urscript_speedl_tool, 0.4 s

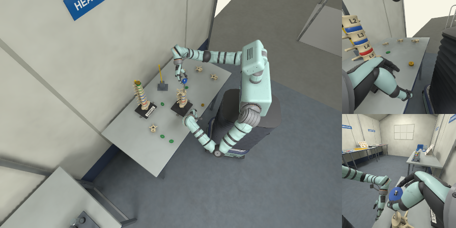R 57 970 765, 55 72 -43, -59 -3 -81, 27, tips 12 12 104, 13 65 105, 6 38 53. L 167 1262 648, 55 82 15, 24 1 -97, 41, tips 13 -3 104, 13 -76 106, 5 -36 62. Base. Camera 2056, -3 89 46, 100 4 0

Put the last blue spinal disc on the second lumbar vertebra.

speedl(in_tool([-0.057, -0.003, 0.058, 0.00, 0.00, 0.00]), a=5) # right
rq_move(219) # right
set_thumb([0.000, 0.000, 0.000]) # right
set_index([0.000, 0.000, 0.000]) # right
set_middle([0.000, 0.000, 0.000]) # right
speedl(in_tool([0.000, 0.000, 0.000, 0.00, 0.00, 0.00]), a=5) # left
rq_move(128) # left
set_thumb([0.000, 0.000, 0.000]) # left
set_index([0.000, 0.000, 0.000]) # left
set_middle([0.000, 0.000, 0.000]) # left
set_base([0.000, 0.000, 0.000])
